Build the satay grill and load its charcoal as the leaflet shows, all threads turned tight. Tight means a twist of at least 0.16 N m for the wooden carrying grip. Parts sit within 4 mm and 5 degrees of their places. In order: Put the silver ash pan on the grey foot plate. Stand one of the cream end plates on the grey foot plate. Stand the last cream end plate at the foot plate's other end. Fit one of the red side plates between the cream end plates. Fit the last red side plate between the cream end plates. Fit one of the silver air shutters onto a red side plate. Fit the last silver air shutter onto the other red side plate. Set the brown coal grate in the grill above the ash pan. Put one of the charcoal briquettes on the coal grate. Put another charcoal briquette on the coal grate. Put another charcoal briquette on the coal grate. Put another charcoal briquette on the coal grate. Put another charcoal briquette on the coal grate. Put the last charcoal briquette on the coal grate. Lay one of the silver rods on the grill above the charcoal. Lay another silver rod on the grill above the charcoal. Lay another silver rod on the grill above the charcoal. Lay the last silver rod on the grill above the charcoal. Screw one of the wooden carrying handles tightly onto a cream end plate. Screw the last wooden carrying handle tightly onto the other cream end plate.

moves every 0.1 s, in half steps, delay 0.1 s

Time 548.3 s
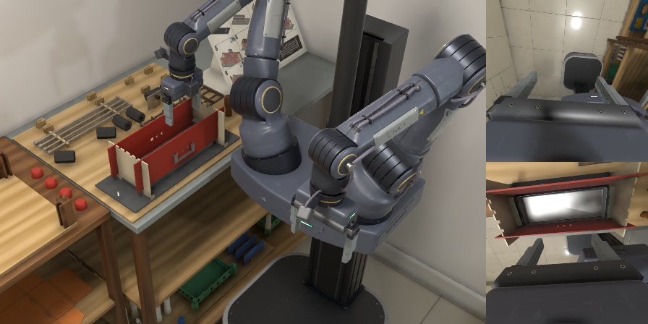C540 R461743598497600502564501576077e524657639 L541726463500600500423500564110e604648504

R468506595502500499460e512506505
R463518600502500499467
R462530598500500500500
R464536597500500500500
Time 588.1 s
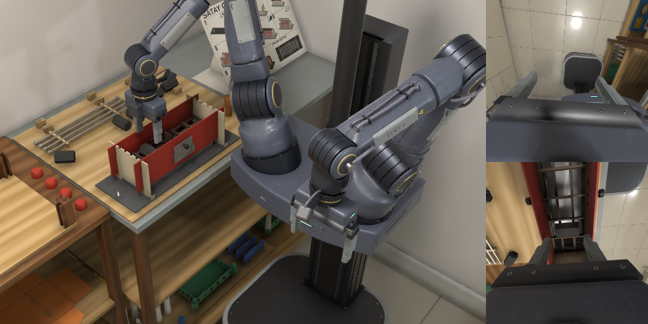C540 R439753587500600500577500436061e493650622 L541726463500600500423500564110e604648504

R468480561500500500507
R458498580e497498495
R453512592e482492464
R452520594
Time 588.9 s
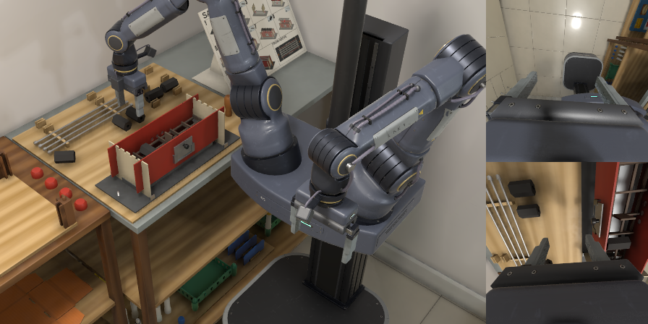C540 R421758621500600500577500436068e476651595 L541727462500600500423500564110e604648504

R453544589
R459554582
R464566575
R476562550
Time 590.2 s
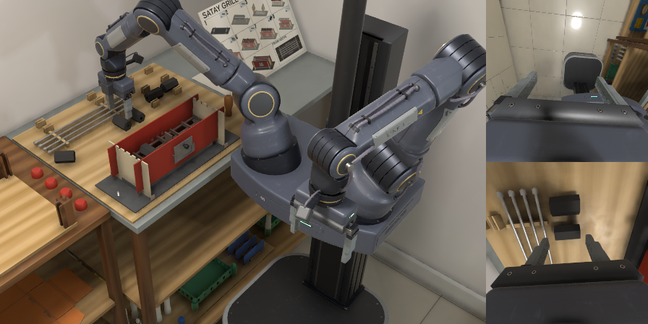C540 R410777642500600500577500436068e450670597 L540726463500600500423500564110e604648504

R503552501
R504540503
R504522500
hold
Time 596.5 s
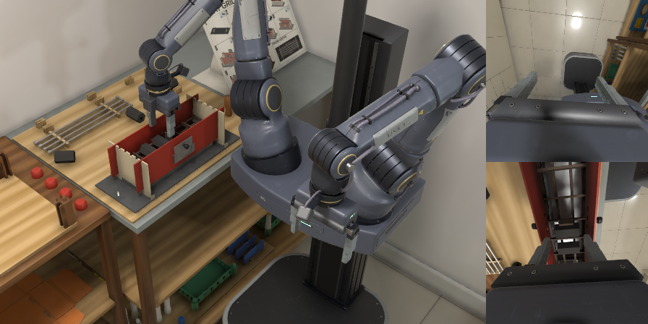C540 R447755596500600500577500436061e503652630 L541726463500600500423500564110e604648504

R469480563500500500507
R460498584
R454512595e477492481
R453522596500500500500e458490466
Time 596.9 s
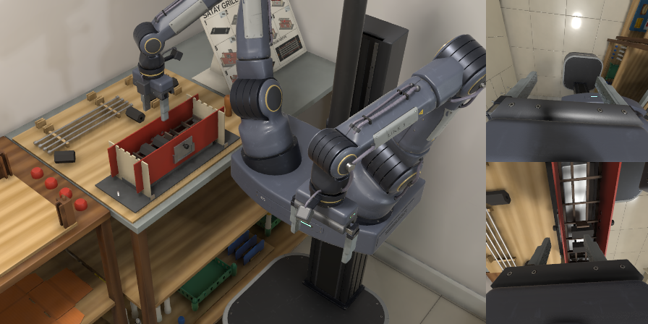C540 R439752613500600500577500436068e503651628 L541726463500600500423500564110e604648504

R453526593e434482428
R460524581e411480379
R464518570e392494355
R467520566e386520378
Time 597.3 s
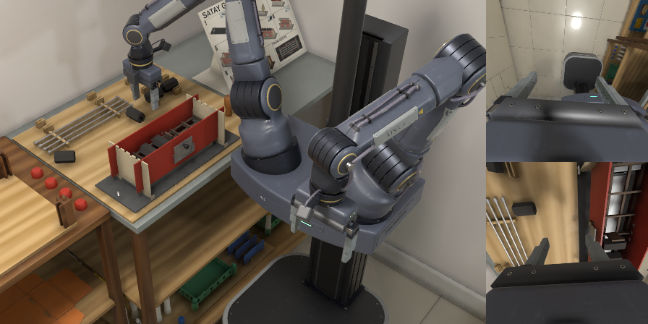C540 R431757628501600500576499436068e485648606 L541726463500600500423500564110e604648504

R463530573e383544425
R460542581e385558469
R460556581499500503500e395568502
R468566573
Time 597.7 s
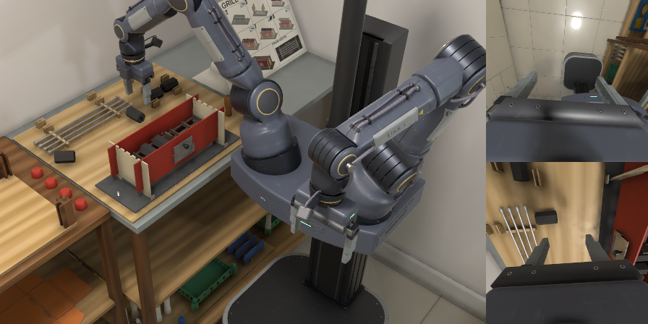C540 R423764644501600500577499436068e461660597 L540726463500600500423500564110e604648504

R479562551
R490548528
R497528508
hold
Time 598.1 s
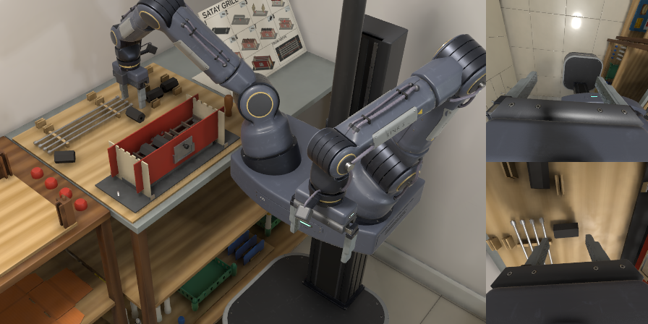C540 R419776653500600500576500436068e451669601 L540726463500600500423500564110e604648504

hold
R503498501
hold
R503518501
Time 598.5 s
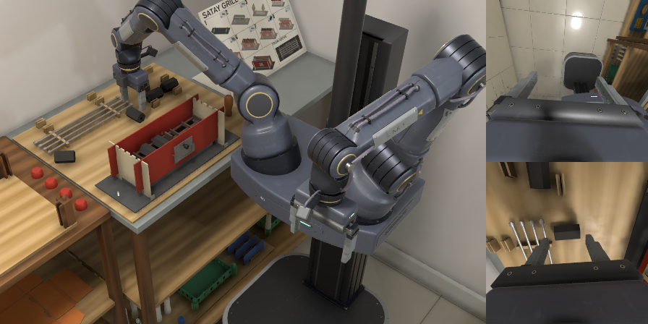C540 R419777653500600500577500436068e451669601 L540726463500600500423500564110e604648504

R503540501
R503550501
R502542499
R502524499
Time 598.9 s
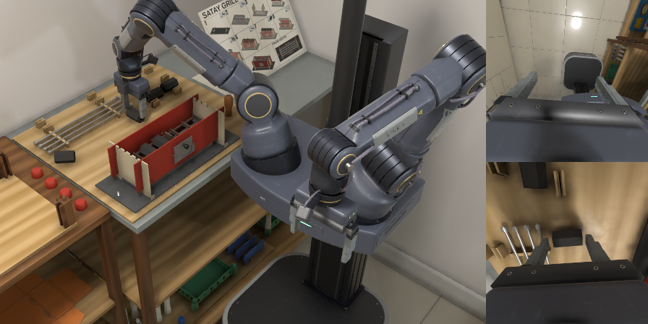C540 R419786653500600500577500436068e447674603 L540726463500600500423500564110e604648504

R503510501
hold
R504498500500500500460
R502498499500500500460
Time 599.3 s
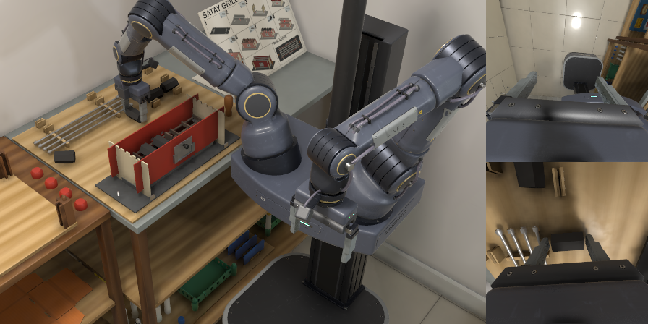C540 R419787653500600500576500436068e447675603 L540726463500600500423500564110e604648504

R502498499500500500460
R502498499500500500460
R503498501500500500490
R503498501500500500490
R503498501500500500490
hold
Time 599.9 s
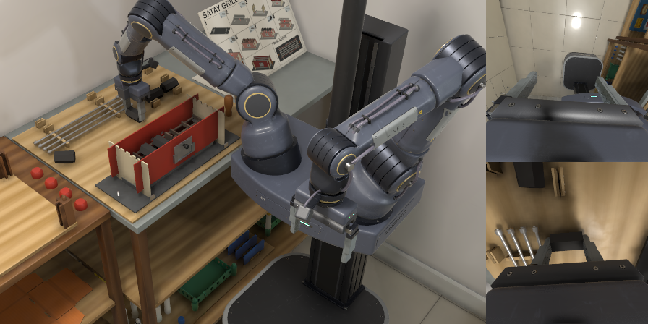C540 R419787653500600500576500436054e446675603 L540726463500600500423500564110e604648504

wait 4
R502470499
R505438497
R512410489
R520398478
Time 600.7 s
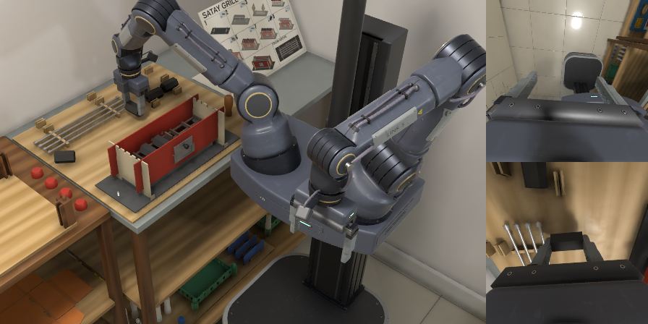C540 R420777652500600500576500436054e452668601 L540726463500600500423500564110e604648504

R532396461
R541408448
R544436446e604436510
R543458449e610448543
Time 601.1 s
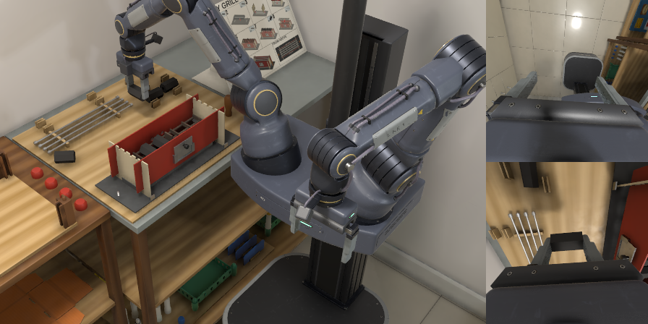C540 R427758642500600500576501436054e473653599 L541726463500600500423500564110e604648504

R542470451e621462587
R546476445499500498500e634486629
R552480435
R557478431
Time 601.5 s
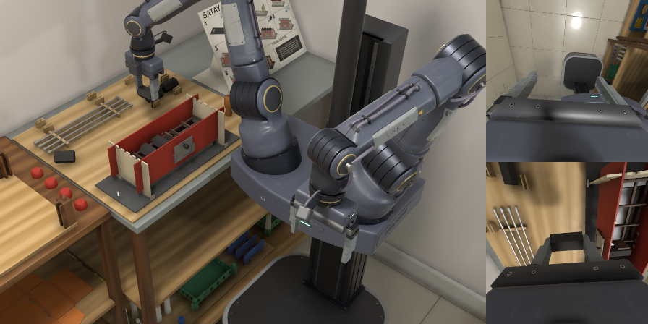C540 R436753630500600500577500436054e499649622 L541726463500600500423500564110e604648504

R562478419
R569484411500500500500
R569492411
R562500423
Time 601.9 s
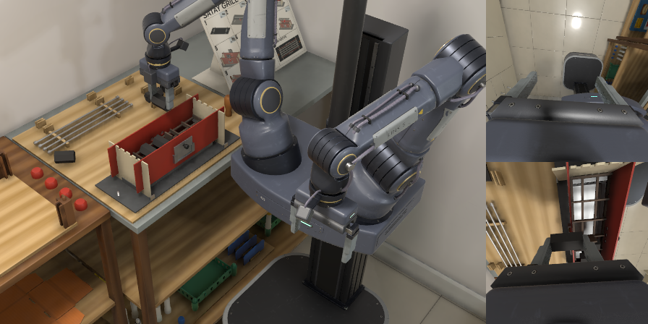C540 R449750613499600501577501436054e514652631 L541726463500600500423500564110e604648504

R545510443
R525516469
R509510487
R503504496500500500500
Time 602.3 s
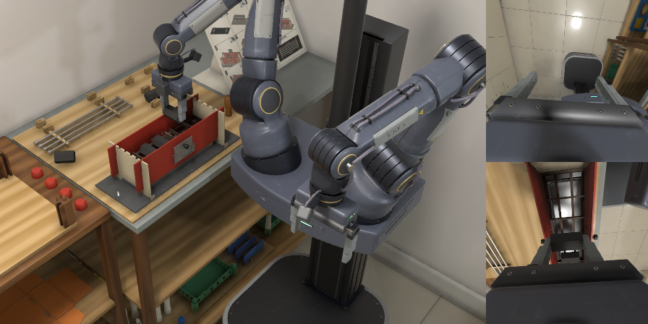C540 R455752605500600500577500436054e516652631 L541726463500600500423500564110e604648504

R502500499
hold
R501506502
R501526502
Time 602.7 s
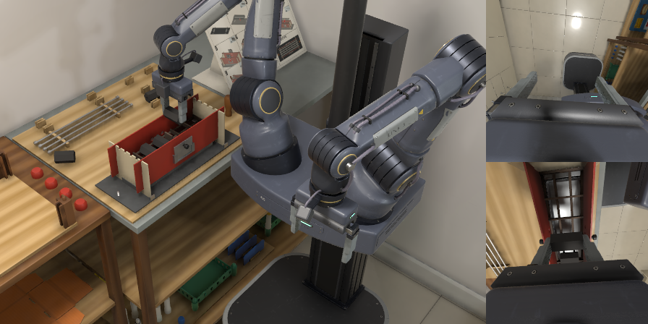C540 R456753605500600500577500436054e516652631 L541726463500600500423500564110e604648504

R500550500
R499568498
R500572500
R501558502
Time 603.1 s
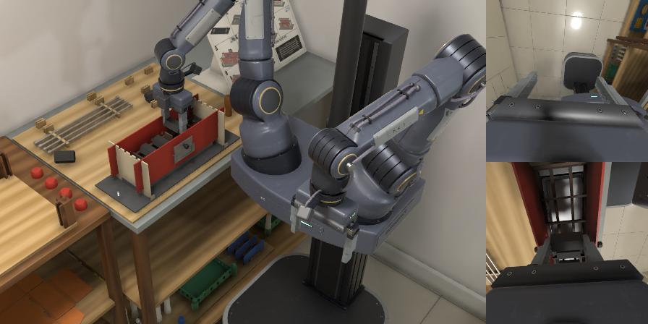C540 R455766605500600500577500436054e504649623 L541726463500600500423500564110e604648504

R501540502
R503520501
hold
hold
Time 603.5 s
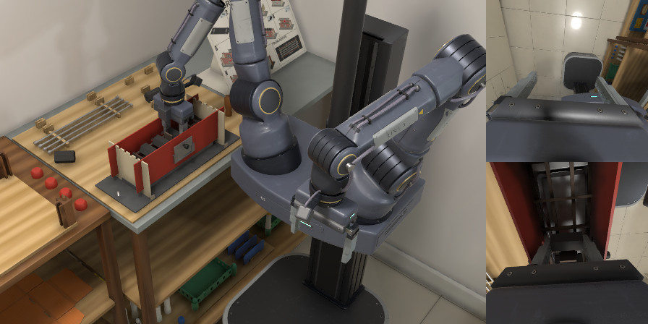C540 R455771605500600500577500436054e497648618 L541726463500600500423500564110e604648504

R501500502500500500510
R501500502500500500507
hold
hold
hold
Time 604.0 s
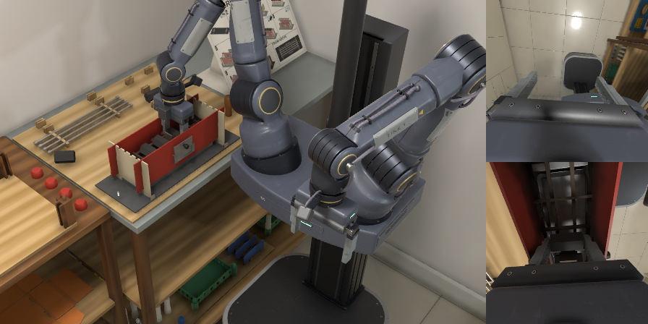C540 R455771605500600500577500436064e497648618 L541726463500600500423500564110e604648504

hold
hold
hold
R502474499
R502450499
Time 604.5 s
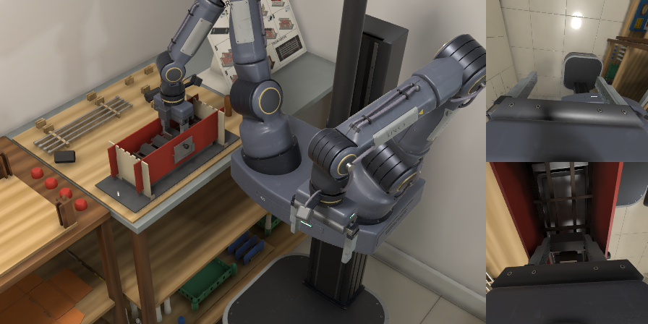C540 R455770605500600500577500436061e499648619 L540726463500600500423500564110e604648504

R503432501e576516560
R501428502
R494430501500498500500
R484438499500494500507
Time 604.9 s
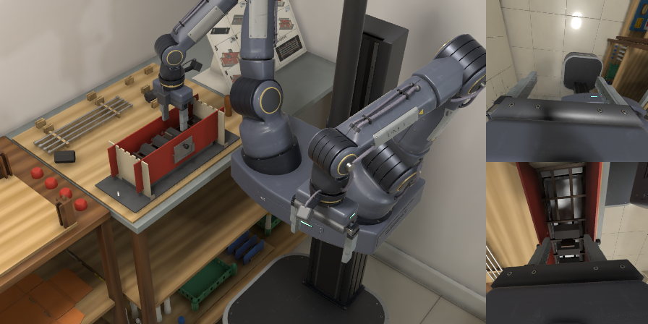C540 R455755605499600500577501436061e514651630 L541726463500600500423500564110e604648504

R456456498499486498500
R427474494499480498500
R402494494500474500500
R393508492500468500500
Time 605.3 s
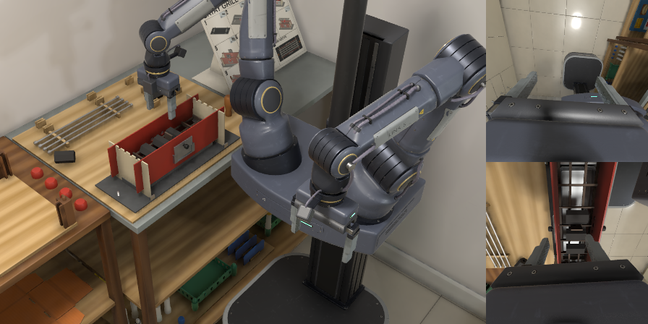C540 R439749604500600500586500449068e505650625 L541726463500600500423500564110e604648504

R387520495500466500500
R387526495501468502500
R387530495501468502500
R390532496499468503500
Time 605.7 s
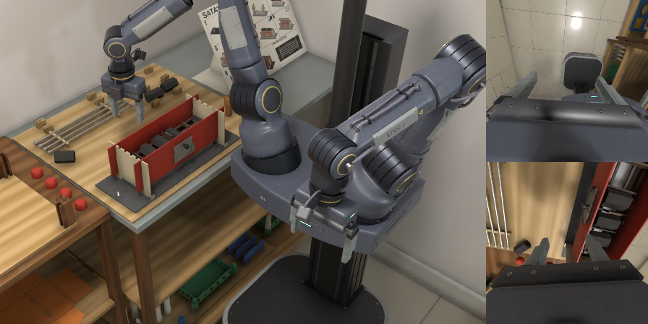C540 R418754602501600501595499468068e481649603 L541726463500600500423500564110e604648504

R390536496499468503500
R392540495499468503500
R394542496500470500500
R396544495498470501500
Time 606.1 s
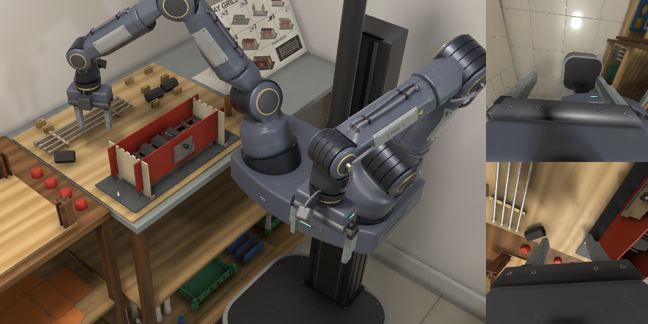C540 R395762601501600500600499490068e460661591 L541726463500600500423500564110e604648504

R401552495499470503500
R413554497499474503500
R438552498501482502500
R466542499501490502500
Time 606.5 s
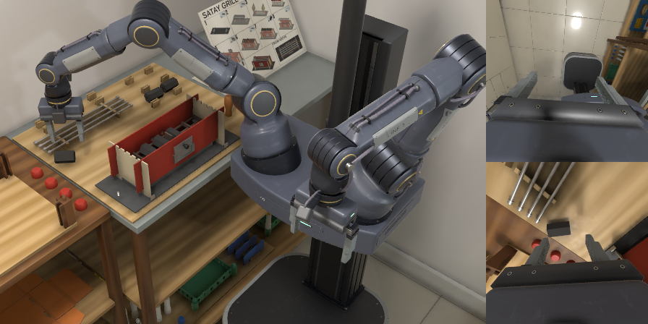C540 R377773600501600500600499509068e444677589 L540726463500600500423500564110e604648505

R488522499
R499506503
hold
R503498501
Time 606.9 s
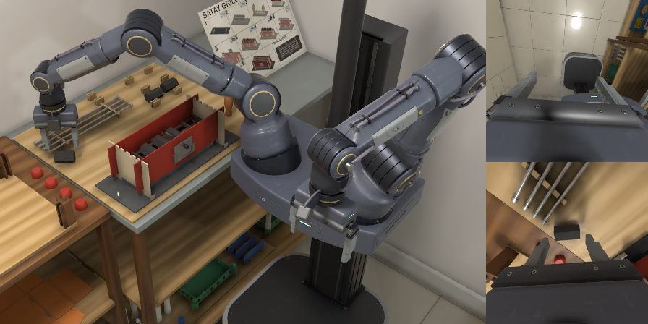C540 R375777600500600501599500511068e443679588 L541726463500600500423500564110e604648505

R502500499
R502520499
R503542501
R503550501
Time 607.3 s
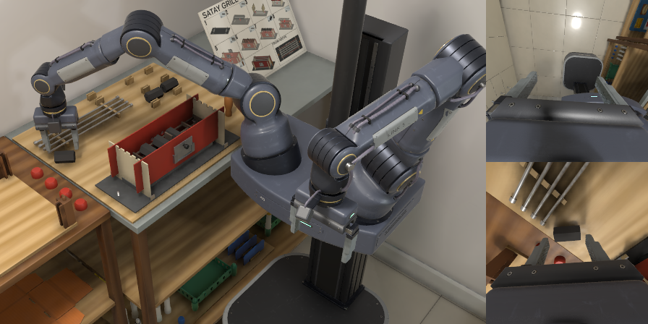C540 R375781600500600501599500511068e441681588 L541726463500600500423500564110e604648505

R503540501498500501500
R503522501
R503506501
hold
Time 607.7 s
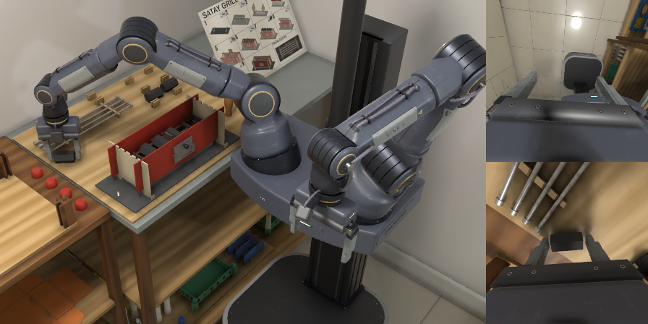C540 R375787600500600500599500511068e439684588 L540726463500600500423500564110e604648505

R502498499500500500460
R503496501500500500460
R503498501500500500460
R503496501500500500460
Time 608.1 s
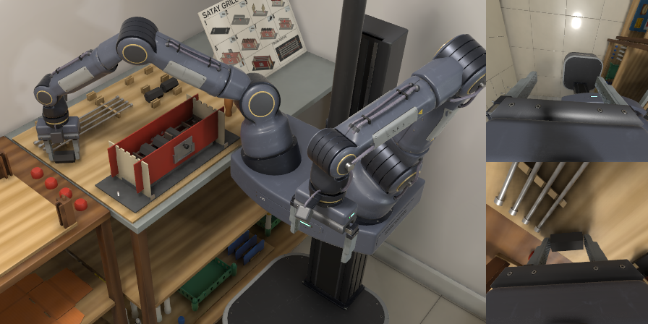C540 R375787600500600500599500511054e439684588 L540726463500600500423500564110e604648505

R502498499500500500490
R502498499500500500490
R503498501500500500490
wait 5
R504472500
R506444499500502500500
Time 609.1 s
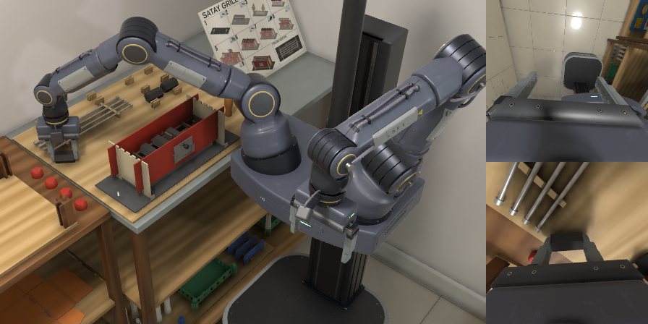C540 R375787600500600500599500511054e440683588 L540726463500600500423500564110e604648504

R515416494500506500500
R529406490500510500500
R545402482500516500500
R557412480500522500500
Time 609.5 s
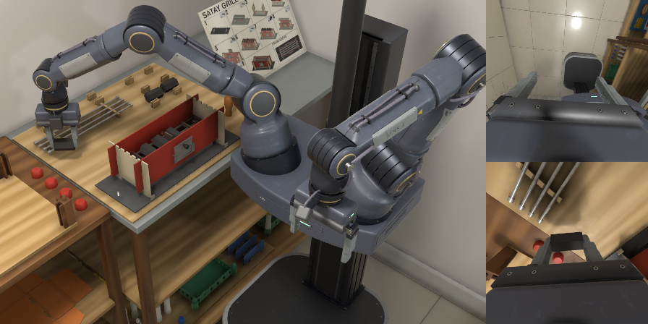C540 R379770598500600500600501505054e449671588 L540726463500600500423500564110e604648505

R571424473500528500500
R581436470500532500500
R588448466499534498500
R590460465499536498500
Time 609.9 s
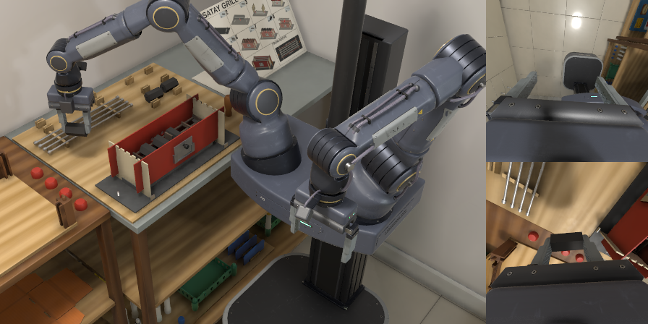C540 R394755592499600500599501485054e465657589 L541726463500600500423500564110e604648504

R592470464499538498500
R592478464502538499500
R592484464502536499500
R592490464499536498500
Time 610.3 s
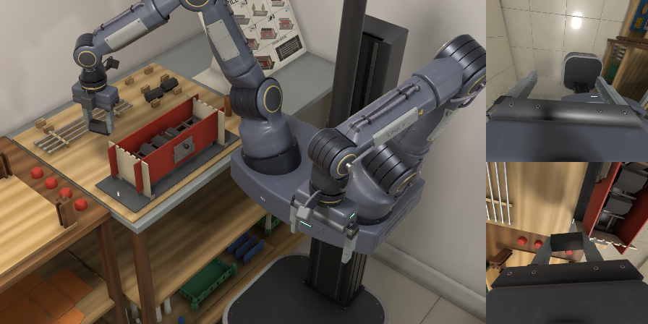C540 R413749585499600500591501459054e481649597 L541726463500600500423500564110e604648504

R587498469499534498500
R579506471500532500500
R556514478500522500500
R532520488499514498500
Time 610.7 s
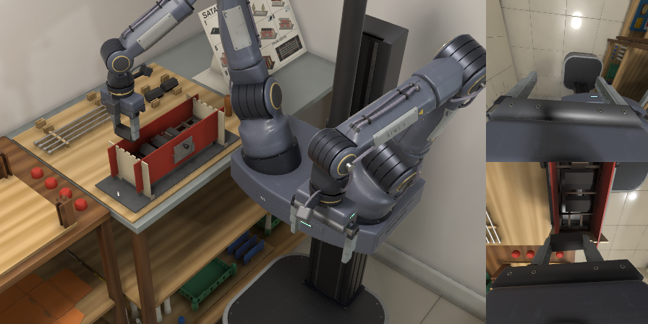C540 R430750578499600500579501439054e488648609 L541726463500600500423500564110e604648504

R514516497
R504506500
hold
hold
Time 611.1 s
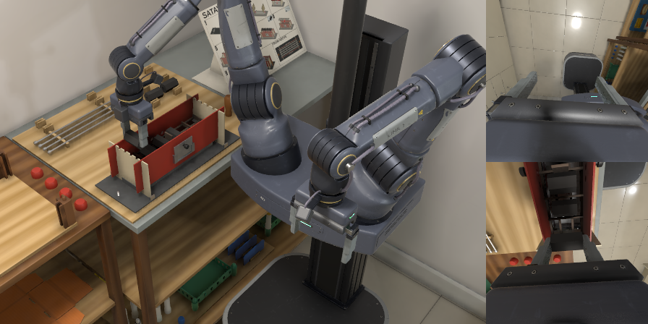C540 R432752577500600500577500436054e488648608 L541726463500600500423500564110e604648504

R501522502
R501546502
R501568502
R501572502
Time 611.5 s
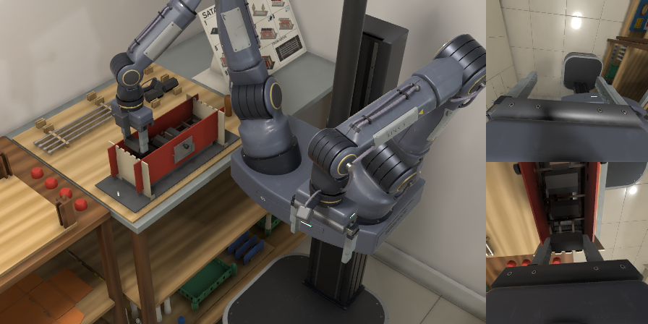C540 R432763577500600500577500436054e484648600 L541726463500600500423500564110e604648504

R503564501
R503544501
R503522501499500503500
R501506502
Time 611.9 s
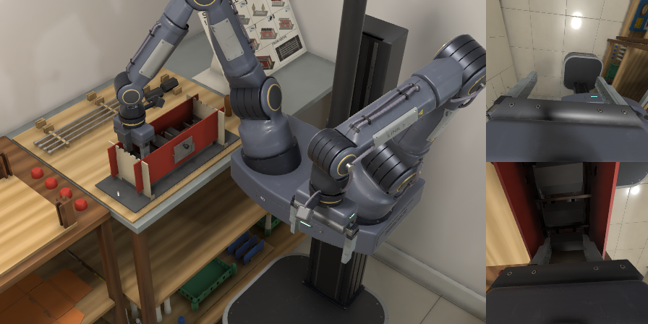C540 R432771577500600500577500436054e478650591 L541726463500600500423500564110e604648504

hold
hold
R501500502500500500510
R501500502500500500507
hold
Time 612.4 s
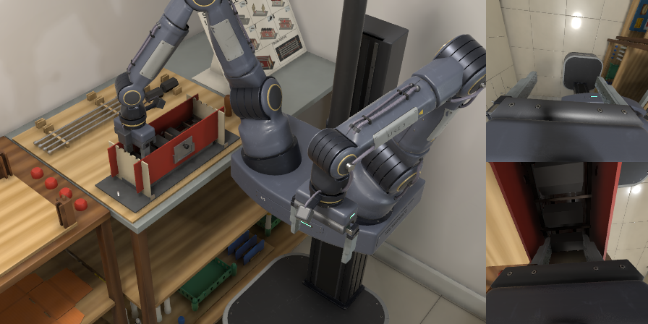C540 R432771577500600500577500436055e478650591 L541726463500600500423500564110e604648504

hold
hold
hold
hold
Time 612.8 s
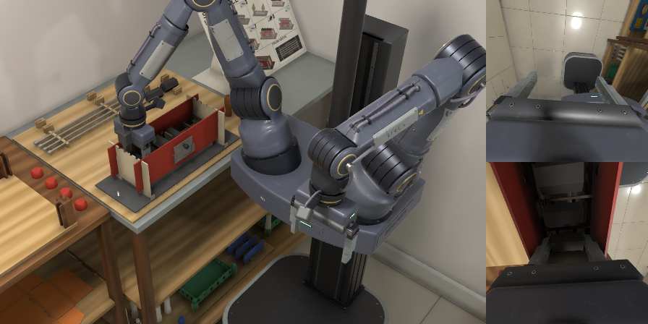C540 R432771577500600500577500436061e478650591 L541726463500600500423500564110e604648504

hold
R502474499
R502448499
R503430501
R503428505
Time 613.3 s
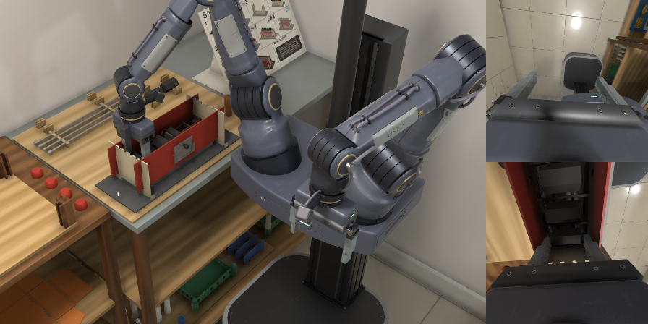C540 R432762577499600500577500436061e484648598 L541726463500600500423500564110e604648504

R500424513500496500500
R500426527500490500503
R501442551500480500500
R502462573502470499500
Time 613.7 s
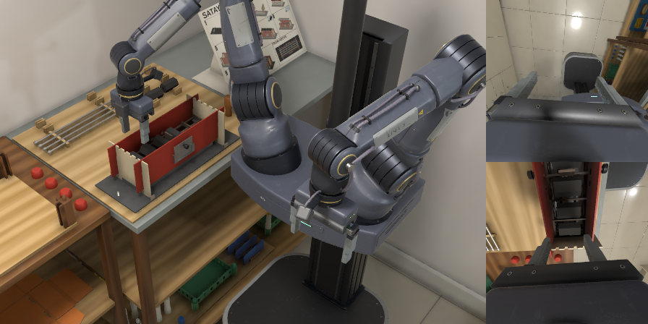C540 R432748583499600499581500442061e491649616 L541726463500600500423500564110e604648504

R500486592502462499500
R499506604500458500500
R501522607500458500500
R502530605500458500500
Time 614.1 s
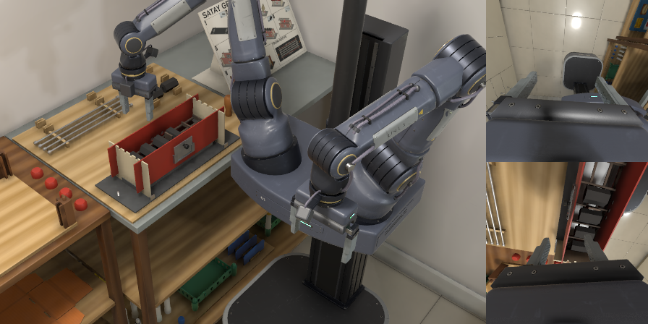C540 R432748603500600499594500467064e496651626 L541726463500600500423500564110e604648504

R500534606502456499500
R498534606503456501500e498510519
R497532605501456502500e499520538
R499532608501456502500e502532562
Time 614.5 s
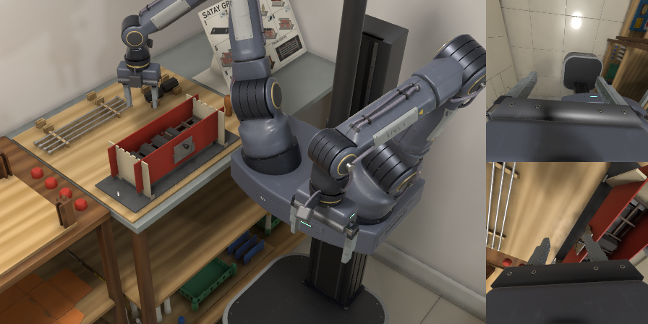C540 R431756625500600500600500497064e497654632 L541726463500600500423500564110e604648504

R499534608500456500500e505544576
R500534606500458500500e509552579
R500534606503458501500e511556575
R500532606503456501500e513558570
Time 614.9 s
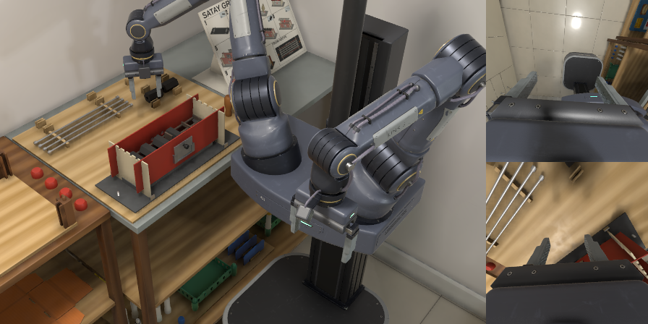C540 R431763647500600499596500528064e499664648 L541726463500600500423500564110e604648504

R499532604500456500500
R499534604500458500500
R499538604501458502500
R500538597503460501500
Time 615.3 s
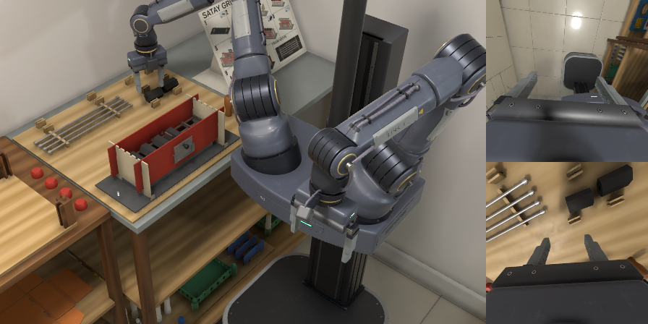C540 R431771669500600499583501556064e501678661 L541726463500600500423500564110e604648504

R500534574503470501500
R500526547501480502500
R500514522501490502500
hold
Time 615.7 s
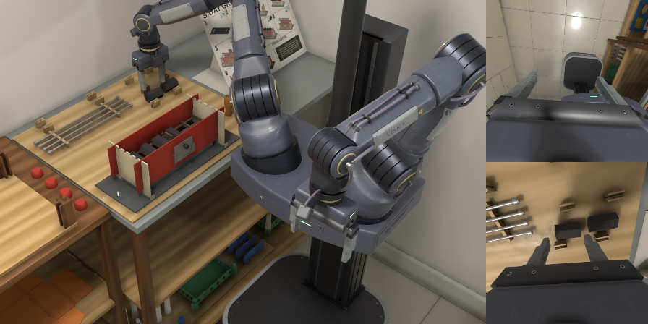C540 R431777681500600499572501569064e501686666 L541726463500600500423500564110e604648504

hold
hold
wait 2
R501496497
hold
